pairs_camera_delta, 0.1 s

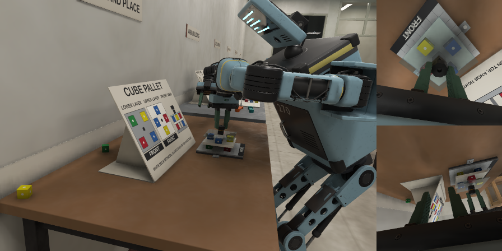R 78 -101 1289, -22 85 -48, 96 11 -24, 34. L 132 0 1070, -7 97 23, -95 0 -30, 28. Base. Camera 352, 5 -97 -24

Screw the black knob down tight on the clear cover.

R: position x=+0 y=+0 z=+0 | L: position x=+1 y=-2 z=+0 rotation rx=+0.0 ry=-0.5 rz=-0.1 grip=+14 | base forward=+0 left=+0 turn_left=+0.0
